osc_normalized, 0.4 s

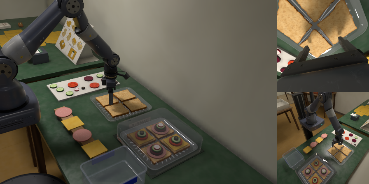R 548 -10 859, 0 0 -100, -46 -89 0, 102. Base. Camera -27 -1044 1599, 51 69 -51, 83 -56 6

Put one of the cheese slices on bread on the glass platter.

[-0.443, -0.144, 0.022, -0.002, 0.003, -0.484, -0.85, 0.000, 0.000, 0.000]
